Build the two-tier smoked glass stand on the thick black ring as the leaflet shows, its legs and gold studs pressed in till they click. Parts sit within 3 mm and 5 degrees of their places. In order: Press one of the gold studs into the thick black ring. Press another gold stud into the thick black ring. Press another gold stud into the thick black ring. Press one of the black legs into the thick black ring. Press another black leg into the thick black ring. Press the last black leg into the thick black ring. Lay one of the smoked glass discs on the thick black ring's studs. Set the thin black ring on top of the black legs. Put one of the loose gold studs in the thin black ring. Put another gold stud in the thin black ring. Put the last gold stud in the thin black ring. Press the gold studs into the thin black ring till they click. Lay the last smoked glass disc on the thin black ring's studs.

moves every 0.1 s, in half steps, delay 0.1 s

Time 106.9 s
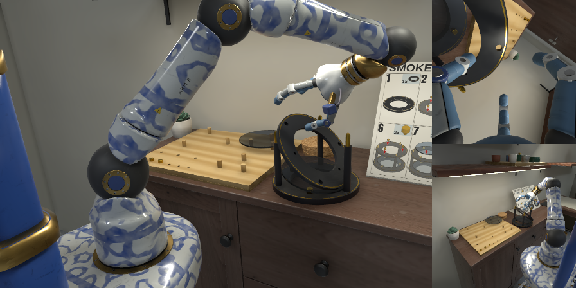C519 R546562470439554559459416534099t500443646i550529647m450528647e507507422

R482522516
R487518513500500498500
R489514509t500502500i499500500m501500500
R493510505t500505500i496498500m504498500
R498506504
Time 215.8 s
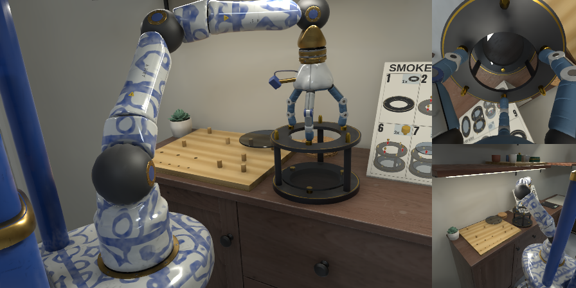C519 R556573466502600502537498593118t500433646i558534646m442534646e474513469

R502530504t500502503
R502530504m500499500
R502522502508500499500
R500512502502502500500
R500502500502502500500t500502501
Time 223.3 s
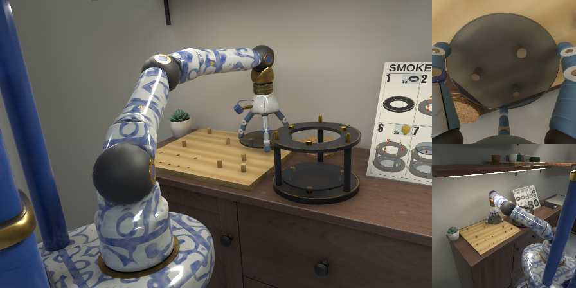C519 R533602533499600501506499600142t500412643i575544643m426543643e466538487

R500486500
R500468500
R500446498
R500426498
R500404500
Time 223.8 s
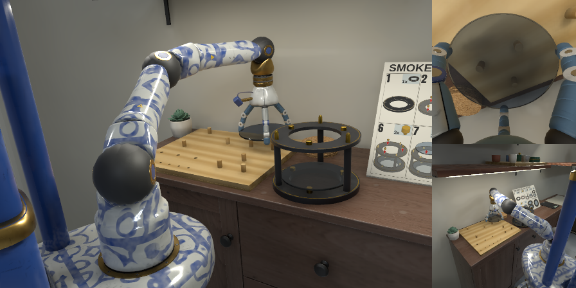C519 R533594533500600500506500600142t500412643i575544643m426543643e467536486

R500390496
R509392475
R515408451500498500500i470481509m530482508
R527442420500494500500
R533476399500492500500
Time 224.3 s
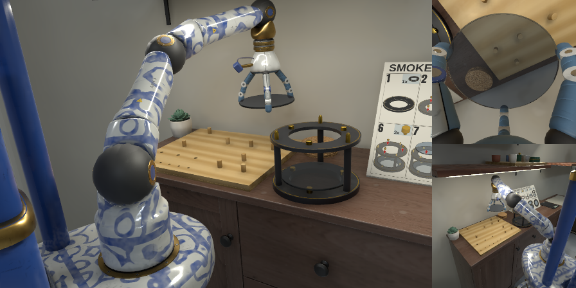C519 R537569524500600501504499600142t500412643i575544643m426543644e471524479

R536494389498490500500
R538498388498490500500
R538500388498490500500
R538500388498488500500
R536500389498488500500
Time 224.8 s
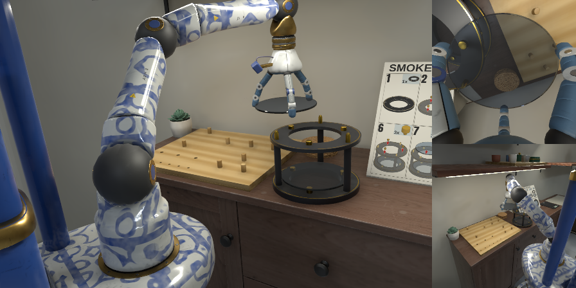C519 R546568495500600501495499600142t500412643i575544643m426543644e469515472

R538500390498490498500e515480477
R536500395498490498500i471481508m530481508e518484480
R530500409498490500500
R524504430498494500500
R517508452
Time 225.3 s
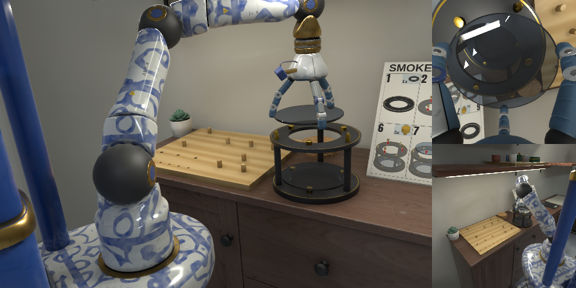C519 R555569470500600501486499599142t500412643i576543643m426543644e474510466

R509506477
R503500492
hold
hold
R498512498
R498526498
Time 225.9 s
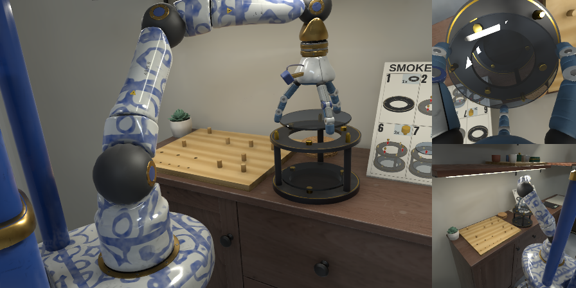C519 R556570467500600500486500599142t500412643i576543643m426543644e475510465

R498526500
R500518500
R498514500i471482508m530480508
R500510500
R500504500
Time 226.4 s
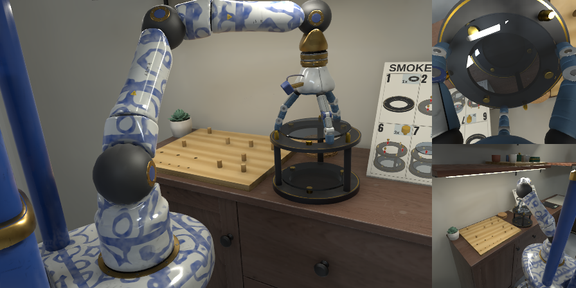C519 R556576466500600500486500599142t500412643i576543643m426543644e475511466

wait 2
R500502500t500511504i486491506m515490506
Rt500501500i500500501m500500501
Rt500499499i501501499m499501499
R500500500t500499499i501501499m499501499
Rt500498499i501500499m499500499
Rt500498498i502501498m498501498
Rt500495497i504502497m495503496
Rt500497498i503502497
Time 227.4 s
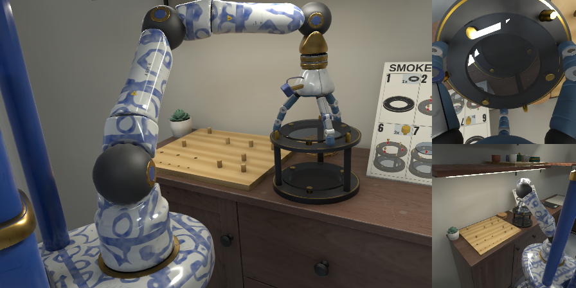C519 R556576466500600500486500599142t500409641i579545641m423544642e475511466

Ri501501499m497502498
Ri500501500
hold
Rt500500501
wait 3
R500476500
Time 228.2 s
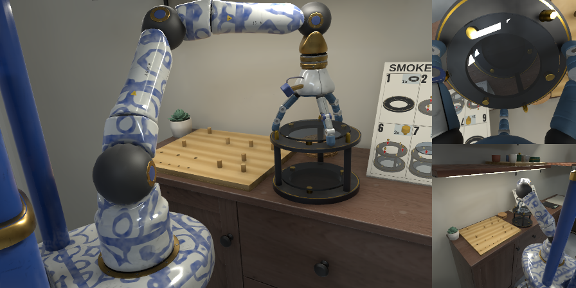C519 R556576466500600500486500599142t500406639i581547639m419547639e475511467

R496454502
R469448511
R437456521
R410472528e414482495
R398490531e404488495
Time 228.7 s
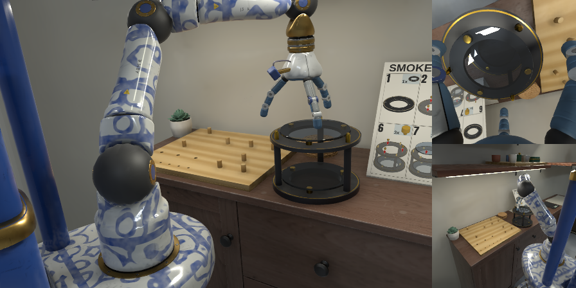C519 R547566469501600500486500599142t500406639i581547639m419547639e468507464

R394498535e400492493
R394500535e403498489
R394500535e405504488
R394502535e409510488
R400500533e417514487
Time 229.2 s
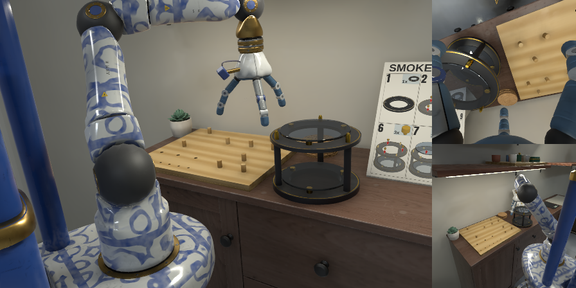C519 R517565479501600500486500599142t500406639i581547639m419547639e437506461

R412500531e429516486
R431500523e445514488
R450502515e463512492
R473500509
hold
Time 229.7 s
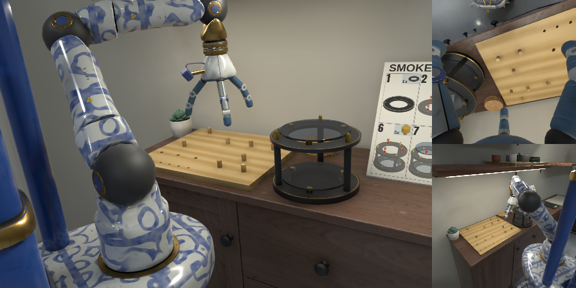C519 R501566485501600500486500599142t500406639i581547639m419547639e424510458

R500500500
hold
hold
hold
hold
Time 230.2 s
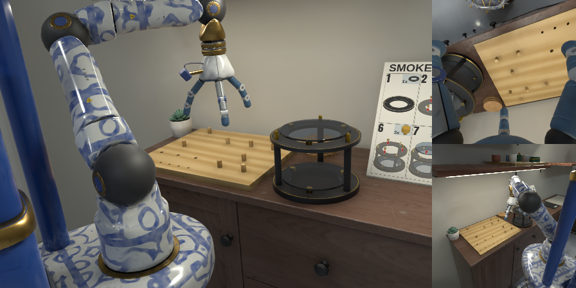C519 R500566485500600500486500599142t500406639i581547639m419547639e424510458

hold
hold
hold
hold
hold
